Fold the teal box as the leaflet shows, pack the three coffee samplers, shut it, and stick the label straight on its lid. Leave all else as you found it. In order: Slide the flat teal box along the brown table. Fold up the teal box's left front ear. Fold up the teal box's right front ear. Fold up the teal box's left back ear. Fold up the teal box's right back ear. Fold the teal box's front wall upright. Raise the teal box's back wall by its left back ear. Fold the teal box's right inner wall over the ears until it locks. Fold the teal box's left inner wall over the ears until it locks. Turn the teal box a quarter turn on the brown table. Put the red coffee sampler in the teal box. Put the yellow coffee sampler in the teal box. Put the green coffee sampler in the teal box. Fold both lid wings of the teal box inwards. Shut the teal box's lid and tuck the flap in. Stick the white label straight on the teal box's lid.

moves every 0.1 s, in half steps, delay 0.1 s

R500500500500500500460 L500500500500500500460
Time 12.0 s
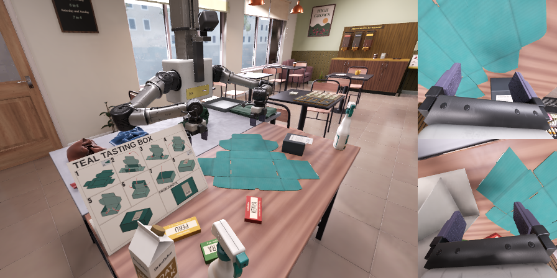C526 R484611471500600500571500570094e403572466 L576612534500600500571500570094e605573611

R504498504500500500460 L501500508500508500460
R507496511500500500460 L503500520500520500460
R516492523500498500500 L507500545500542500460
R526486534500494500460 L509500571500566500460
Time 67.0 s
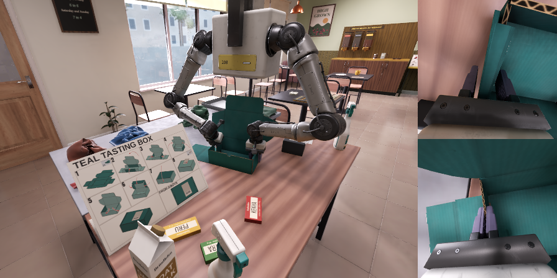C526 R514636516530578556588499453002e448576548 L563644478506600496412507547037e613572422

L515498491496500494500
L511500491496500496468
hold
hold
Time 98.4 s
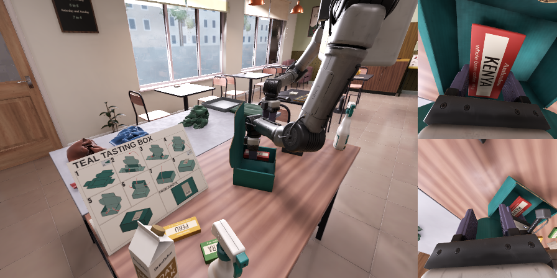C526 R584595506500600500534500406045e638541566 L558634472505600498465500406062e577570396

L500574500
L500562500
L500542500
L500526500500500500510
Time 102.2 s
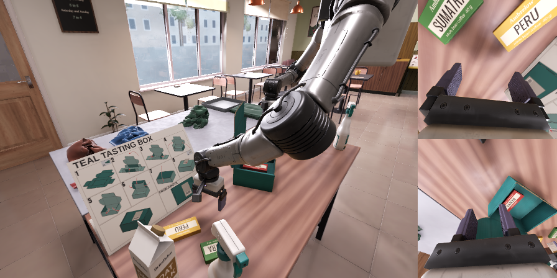C526 R584595506500600500534500406045e638541566 L496630386499600498420500560092e541535337

L403526461498580504500
L430538473498560504500
L455548483498538502500
L480550493498520502500
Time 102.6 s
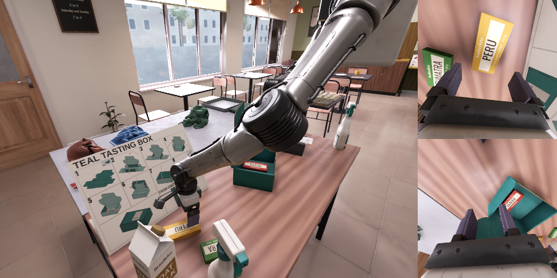C526 R584595506500600500534500406045e638541566 L478636379496600498458500591092e534536347

L494540498
L502524500
hold
hold
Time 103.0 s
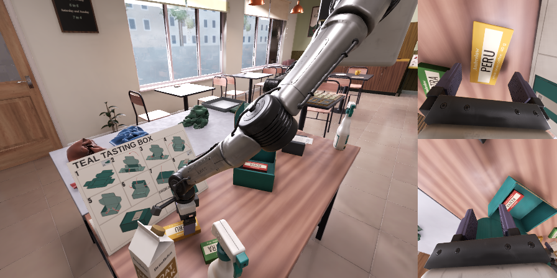C526 R584595506500600500534500406045e638541566 L476643378495600498463500593092e533541356

hold
L500506498
L500514498500500500486
L500528498
L502536498
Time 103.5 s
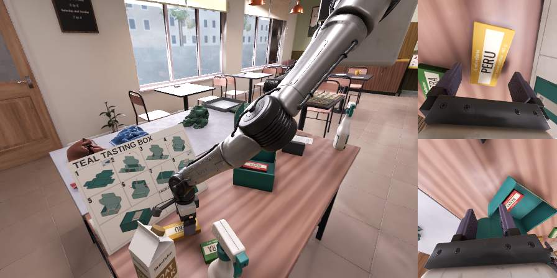C526 R584595506500600500534500406045e638541566 L476644378495600498463500593092e533541357

L500536498
L500528498
L500516500
L500506500
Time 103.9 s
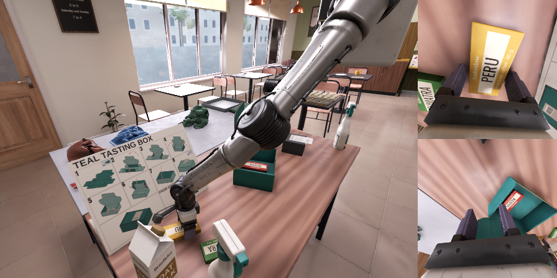C526 R584595506500600500534500406045e638541566 L477651377495600498463500593078e534546366

hold
L498500500500500500481
L500500502
hold
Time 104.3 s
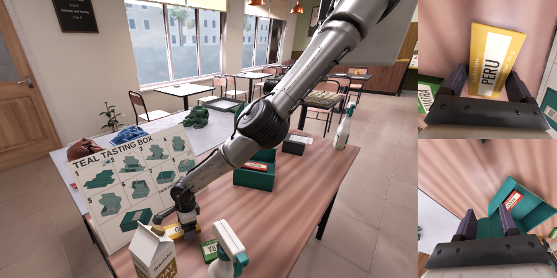C526 R584595506500600500534500406045e638541566 L476652377495600498463500593078e534546368

hold
hold
hold
hold
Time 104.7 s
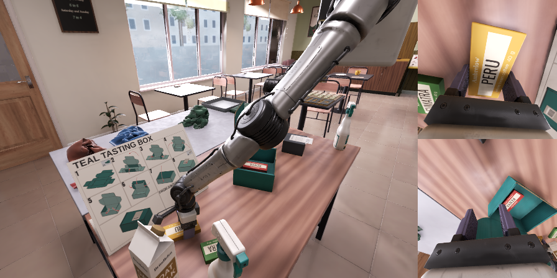C526 R584595506500600500534500406045e638541566 L476652377495600498463500593062e534546368

L500500500500500500495
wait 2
L500486500
L502468500500498500500
L512446503500488500500
L529432510502476498500
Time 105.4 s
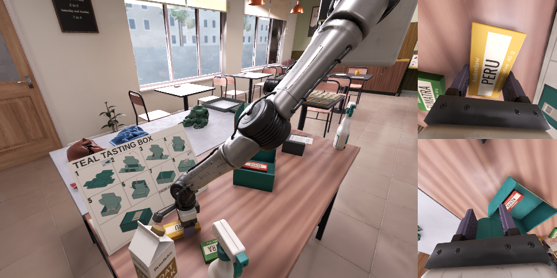C526 R584595506500600500534500406045e638541566 L477649378495600498463500593062e534544363

L557432522502456496500
L580440532502436496500
L599452541502422496500
L607460546502416496500e534486446
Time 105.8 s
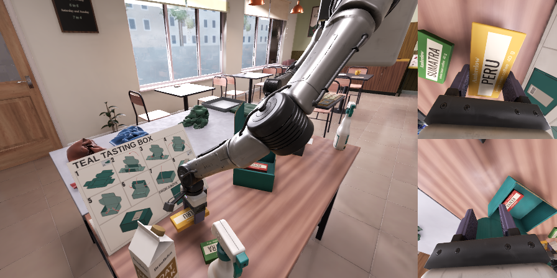C526 R584595506500600500534500406045e638541566 L487636381497600497438500579062e537537344

L611462546502412494500
L609462546500412494500
L609462548500412494500
L607466550498414496500
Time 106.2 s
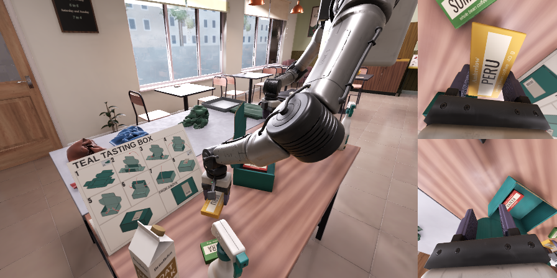C526 R584595506500600500534500406045e638541566 L509628390501600498405502530062e544535335

L604470556498416496500
L602476564496420498500
L593484575496428500500
L584492584498434500500
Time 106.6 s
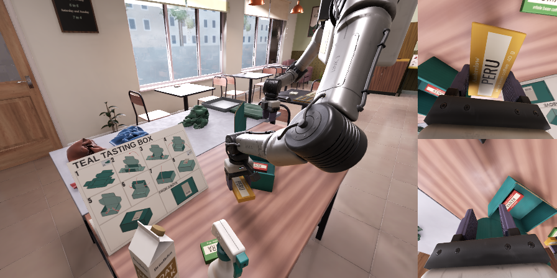C526 R584595506500600500534500406045e638541566 L530621402504600498404504472062e553540333

L565498597498438500500
L550504606498442500500
L536508615498446502500
L529510618498450502500
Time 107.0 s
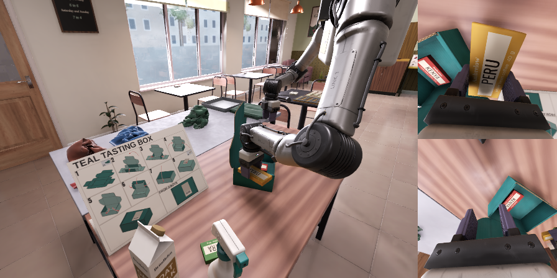C526 R584595506500600500534500406045e638541566 L545621424505600498429502430062e564557350

L525510618498452502500
L524510612498454500500
L519508592498462500500
L515506569498472500500
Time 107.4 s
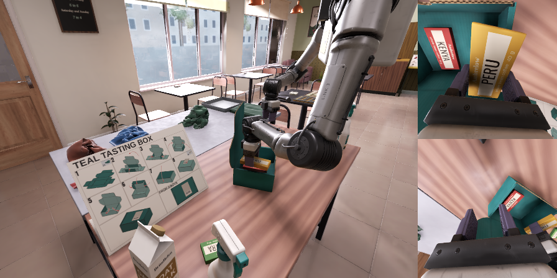C526 R584595506500600500534500406045e638541566 L549623444505600498453501412062e570565367

L507502537500484502500
hold
hold
hold
